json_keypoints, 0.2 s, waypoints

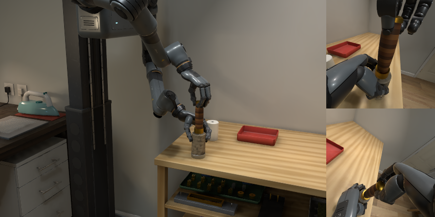R 473 -3 228, 0 0 -100, 100 -10 0, 21, tips 16 29 123, 25 67 125, 6 65 124, -14 60 121. L 475 -5 81, 45 -54 -72, -76 -65 1, 46, tips 17 -17 123, 26 -78 125, 6 -81 124, -15 -74 121. Base. Camera 1063 -1261 601, -50 82 -28, 86 52 0
{"right": {"points": [473.2, -3.1, 348.2, 453.1, -1.1, 228.2, 493.6, -5.2, 228.2], "thumb": [16.2, 28.6, 123.1], "index": [25.3, 66.6, 125.1], "middle": [5.6, 64.9, 124.5], "ring": [-13.7, 59.9, 120.6]}, "left": {"points": [421.9, 58.9, 167.2, 450.3, -26.7, 81.4, 500.6, 16.0, 80.9], "thumb": [17.1, -16.7, 123.4], "index": [26.4, -77.9, 124.7], "middle": [5.6, -80.5, 124.4], "ring": [-15.0, -74.1, 121.0]}, "base": [0.0, 0.0, 0.000]}

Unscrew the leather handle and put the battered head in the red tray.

{"right": {"points": [472.7, -4.3, 347.6, 462.7, -12.8, 227.6, 481.6, 5.0, 227.6], "thumb": [19.3, 53.6, 114.2], "index": [23.8, 48.3, 119.4], "middle": [5.6, 56.5, 121.4], "ring": [-14.2, 60.1, 120.6]}, "left": {"points": [422.2, 58.9, 165.9, 456.2, -22.3, 80.4, 495.4, 10.8, 79.9], "thumb": [22.1, -62.4, 105.4], "index": [24.4, -50.5, 117.3], "middle": [5.6, -64.5, 120.4], "ring": [-15.0, -68.7, 120.0]}, "base": [0.1, 0.0, 0.000]}
